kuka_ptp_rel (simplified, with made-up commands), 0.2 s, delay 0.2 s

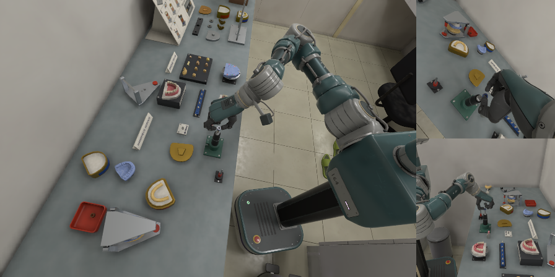R joints 112 84 -98 137 71 -75 55, 424 -246 136, 1 1 -100, 100 1 1, 6, tips 18 32 107, 18 62 108, 6 44 72, -10 41 63, -21 39 57. Torso joints 628. Base. Camera 565 93 693, -16 -47 -87, -98 14 10

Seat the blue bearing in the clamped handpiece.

PTP_REL {A1 0.14, A2 -0.12, A3 0.18, A4 -0.11, A5 0.27, A6 -0.19, A7 -0.06}
GRIP(7.2)
SET_thumb({thumb_x -0.9, thumb_y -1.4, thumb_z -0.9})
SET_index({index_x 0.1, index_y 1.3, index_z 0.2})
SET_ring({ring_x 0.0, ring_y -1.0, ring_z 0.8})
